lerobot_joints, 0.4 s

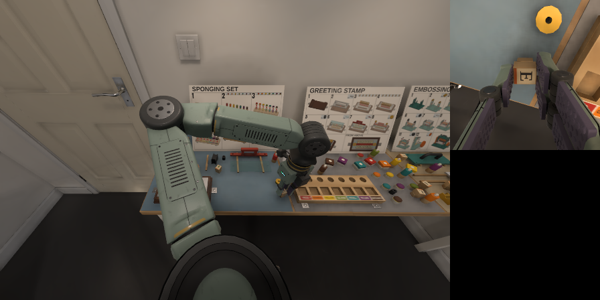R joints -30 105 86 130 75 83 -120, 515 -215 45, 0 0 -100, 34 -94 0, 23. Torso joints 608. Base. Head 0 46. Camera 237 0 539, 70 0 -72, 0 -100 0
{"j1.pos": -30.2, "j2.pos": 105.2, "j3.pos": 85.8, "j4.pos": 130.3, "j5.pos": 75.5, "j6.pos": 83.4, "j7.pos": -119.9, "grip.pos": 19, "t1.pos": 608.0, "forward.pos": 0.0, "left.pos": 0.0, "turn_left.pos": 0.0, "pan.pos": 0.0, "tilt.pos": 45.8}

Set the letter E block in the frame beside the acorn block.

{"j1.pos": -34.4, "j2.pos": 108.9, "j3.pos": 75.1, "j4.pos": 128.3, "j5.pos": 66.2, "j6.pos": 89.2, "j7.pos": -118.3, "grip.pos": 15, "t1.pos": 608.0, "forward.pos": 0.0, "left.pos": 0.0, "turn_left.pos": 0.0, "pan.pos": 0.0, "tilt.pos": 45.8}
